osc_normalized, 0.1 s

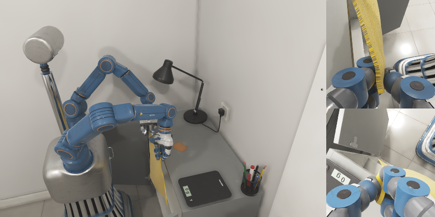R 447 -311 962, -22 -34 -91, -45 87 -21, 0, tips 0 -9 117, 15 8 120, -18 7 119. L 435 -29 880, -13 -65 -75, -99 14 5, 0, tips 0 9 116, 18 -7 119, -17 -9 120. Camera 273 -1136 1760, 19 82 -53, 97 -24 -4

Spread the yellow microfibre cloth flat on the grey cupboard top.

[0.065, 0.017, -0.090, 0.045, -0.002, 0.062, 1.00, 0.000, 0.000, 0.000, 0.000, 0.000, 0.000, 0.000, 0.000, 0.000, 0.060, 0.031, -0.023, 0.108, -0.023, -0.015, 1.00, 0.000, 0.000, 0.000, 0.000, 0.000, 0.000, 0.000, 0.000, 0.000]
